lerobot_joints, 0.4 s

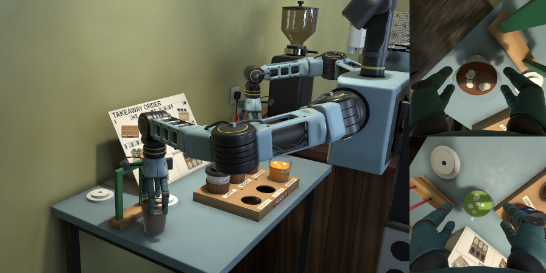R joints 103 47 -108 90 -82 81 83, 523 -239 146, 0 0 -100, -74 67 0, 87, tips 19 -52 131, 19 51 131, -19 51 131, -19 -52 131. L joints 71 66 -76 90 -98 87 -17, 492 383 91, 0 0 -100, 77 -64 0, 87, tips 19 52 131, 19 -51 131, -19 -52 132, -19 52 131. Torso joints 703. Base. Camera -187 1204 612, 51 -80 -30, -84 -55 4
{"right_j1.pos": 102.6, "right_j2.pos": 46.5, "right_j3.pos": -107.8, "right_j4.pos": 89.9, "right_j5.pos": -81.6, "right_j6.pos": 81.5, "right_j7.pos": 83.5, "right_grip.pos": 78, "right_thumb_x.pos": 18.8, "right_thumb_y.pos": -51.5, "right_thumb_z.pos": 131.3, "right_index_x.pos": 18.6, "right_index_y.pos": 51.4, "right_index_z.pos": 131.3, "right_middle_x.pos": -18.6, "right_middle_y.pos": 51.4, "right_middle_z.pos": 131.1, "right_ring_x.pos": -18.6, "right_ring_y.pos": -51.6, "right_ring_z.pos": 131.4, "left_j1.pos": 70.9, "left_j2.pos": 66.3, "left_j3.pos": -75.8, "left_j4.pos": 90.2, "left_j5.pos": -97.6, "left_j6.pos": 86.7, "left_j7.pos": -16.9, "left_grip.pos": 78, "left_thumb_x.pos": 18.5, "left_thumb_y.pos": 51.7, "left_thumb_z.pos": 131.1, "left_index_x.pos": 18.6, "left_index_y.pos": -51.4, "left_index_z.pos": 131.5, "left_middle_x.pos": -18.6, "left_middle_y.pos": -51.8, "left_middle_z.pos": 131.5, "left_ring_x.pos": -18.6, "left_ring_y.pos": 51.6, "left_ring_z.pos": 131.4, "t1.pos": 703.5, "forward.pos": 0.0, "left.pos": 0.0, "turn_left.pos": 0.0}

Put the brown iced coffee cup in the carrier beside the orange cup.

{"right_j1.pos": 102.6, "right_j2.pos": 46.5, "right_j3.pos": -107.8, "right_j4.pos": 89.9, "right_j5.pos": -81.6, "right_j6.pos": 81.5, "right_j7.pos": 83.5, "right_grip.pos": 78, "right_thumb_x.pos": 18.8, "right_thumb_y.pos": -52.3, "right_thumb_z.pos": 131.0, "right_index_x.pos": 18.6, "right_index_y.pos": 52.0, "right_index_z.pos": 131.0, "right_middle_x.pos": -18.6, "right_middle_y.pos": 52.2, "right_middle_z.pos": 130.8, "right_ring_x.pos": -18.6, "right_ring_y.pos": -52.4, "right_ring_z.pos": 131.1, "left_j1.pos": 70.8, "left_j2.pos": 66.3, "left_j3.pos": -75.9, "left_j4.pos": 90.2, "left_j5.pos": -97.7, "left_j6.pos": 86.4, "left_j7.pos": -16.8, "left_grip.pos": 58, "left_thumb_x.pos": 18.5, "left_thumb_y.pos": 39.7, "left_thumb_z.pos": 131.1, "left_index_x.pos": 18.6, "left_index_y.pos": -40.4, "left_index_z.pos": 131.5, "left_middle_x.pos": -18.6, "left_middle_y.pos": -40.8, "left_middle_z.pos": 131.5, "left_ring_x.pos": -18.6, "left_ring_y.pos": 40.6, "left_ring_z.pos": 131.4, "t1.pos": 703.5, "forward.pos": -0.1, "left.pos": 0.0, "turn_left.pos": 0.0}
